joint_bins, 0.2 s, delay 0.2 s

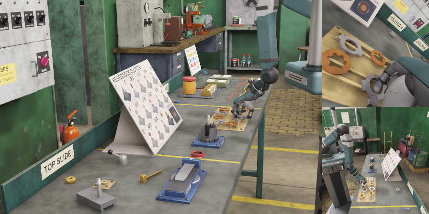R joints -45 53 134 -44 0, 336 293 8, 0 0 -100, 71 70 1, 2, tips 17 33 107, 19 56 108, 6 45 63. Torso joints 778. Base. Camera -1414 890 543, 96 -13 -25, -14 -99 -2

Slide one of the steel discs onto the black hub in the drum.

128 127 129 129 128 5 128 128 128 128 128 128 128 128 130 128 128 128 128
